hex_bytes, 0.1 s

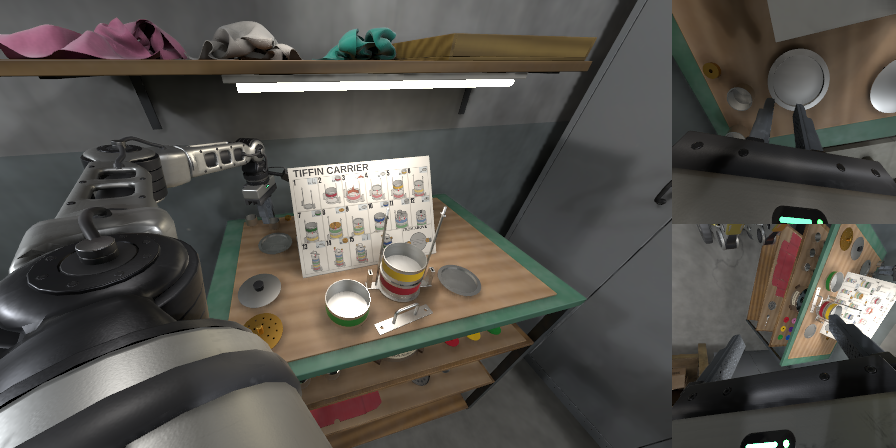R 309 87 -162, -26 85 46, -66 -50 55, 110. L -214 393 590, 7 100 -2, -19 -1 -98, 26. Base. Head 49 35. Camera 1354, 0 58 81, 100 0 0

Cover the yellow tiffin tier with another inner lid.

80080080080080080000083B7B28167EC7D584FC42800800800800800
